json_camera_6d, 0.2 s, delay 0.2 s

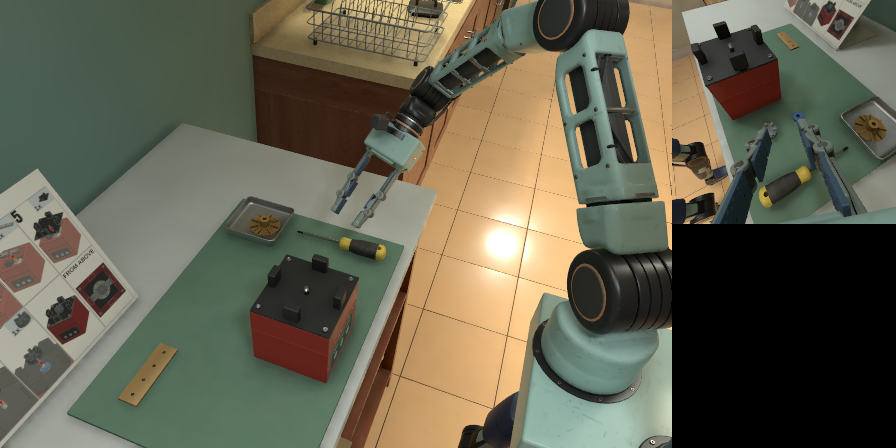R 29 -26 1087, -56 83 8, -76 -55 34, 41. Base. Camera 855, 5 -74 -67
{"arm": {"position": [0.029, -0.026, 1.087], "rotation": [-0.325, -0.129, -0.937, -0.764, -0.548, 0.341], "gripper": 0.041}, "base": [0.000, 0.000, 0.000]}

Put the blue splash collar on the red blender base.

{"arm": {"position": [0.011, -0.008, 1.089], "rotation": [0.277, 0.297, -0.914, -0.941, -0.106, -0.320], "gripper": 0.041}, "base": [0.000, 0.000, 0.000]}
